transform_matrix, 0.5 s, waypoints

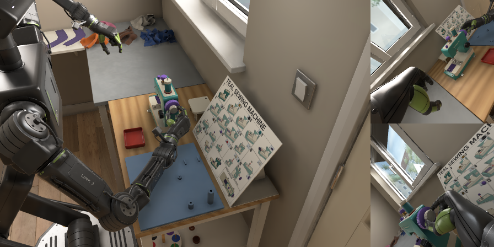R 500 78 171, 0 100 0, 97 0 26, 14, tips 15 26 124, 16 67 125, 7 44 67, -10 40 60, -21 40 54. L 330 494 256, 16 -7 -98, -89 42 -17, 29, tips 15 -16 124, 15 -77 125, 6 -43 74, -10 -40 66, -21 -39 60. Base. Camera 258 -878 930, 22 73 -64, 95 -30 -1
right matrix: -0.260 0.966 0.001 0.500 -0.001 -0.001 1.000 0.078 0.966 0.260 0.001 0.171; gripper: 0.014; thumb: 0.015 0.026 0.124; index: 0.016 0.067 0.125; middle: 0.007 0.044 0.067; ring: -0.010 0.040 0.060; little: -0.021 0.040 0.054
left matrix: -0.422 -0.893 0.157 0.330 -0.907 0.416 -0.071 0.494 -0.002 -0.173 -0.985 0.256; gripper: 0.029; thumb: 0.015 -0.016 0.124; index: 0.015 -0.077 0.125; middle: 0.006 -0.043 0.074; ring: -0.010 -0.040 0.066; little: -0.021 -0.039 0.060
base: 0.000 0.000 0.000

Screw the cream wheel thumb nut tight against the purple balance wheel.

right matrix: 0.589 0.808 -0.002 0.502 0.001 0.002 1.000 0.077 0.808 -0.589 0.000 0.170; gripper: 0.001; thumb: 0.016 0.041 0.120; index: 0.017 0.054 0.121; middle: 0.007 0.044 0.063; ring: -0.010 0.041 0.057; little: -0.021 0.041 0.052
left matrix: -0.422 -0.893 0.158 0.330 -0.907 0.416 -0.071 0.494 -0.002 -0.173 -0.985 0.256; thumb: 0.016 -0.016 0.124
